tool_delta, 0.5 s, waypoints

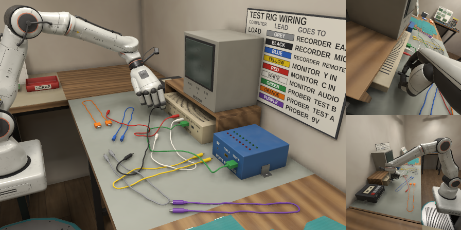R -57 485 1181, 25 96 12, 38 2 -93, 0, tips 25 56 154, 27 81 157, 9 63 90, -14 61 80, -31 59 73. Base. Camera 519, 0 40 92, 100 0 0

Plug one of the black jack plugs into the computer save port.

R504499500500500500500t504523486i504477486m500500501r499500500l501500501 B500500500
